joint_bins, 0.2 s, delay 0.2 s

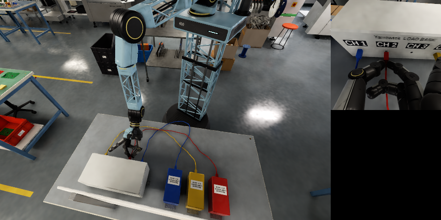R joints 9 91 6 83 -36 -41 88, 833 53 855, 67 35 -65, 46 -89 0, 1, tips 0 -13 176, 30 127 155, 0 11 179, -30 -25 119. Torso joints 899. Base. Camera 947 442 1712, -48 -40 -78, -62 78 -2

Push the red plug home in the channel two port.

126 129 128 125 128 130 130 0 128 128 128 128 128 128 128 128 128 128 128 128 128 128 128 128
